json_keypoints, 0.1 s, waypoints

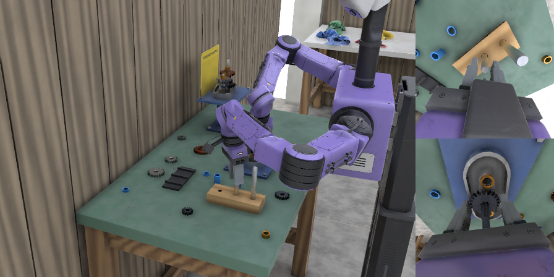R 376 -35 62, 4 -24 -97, 98 18 0, 59. L 380 258 90, -10 -7 -99, -58 81 0, 29. Base. Camera 96 1508 807, 26 -87 -42, -95 -30 2
{"right": {"points": [371.2, -5.7, 178.0, 337.7, -42.2, 61.9, 415.1, -28.0, 61.7]}, "left": {"points": [392.2, 267.0, 209.3, 365.7, 278.0, 90.2, 394.4, 238.3, 90.3]}, "base": [0.0, 0.0, 0.000]}

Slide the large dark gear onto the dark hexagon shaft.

{"right": {"points": [371.4, -5.6, 177.9, 332.8, -42.6, 61.7, 420.2, -27.1, 61.7]}, "left": {"points": [391.8, 266.8, 209.6, 370.8, 270.6, 90.5, 389.0, 245.6, 90.5]}}
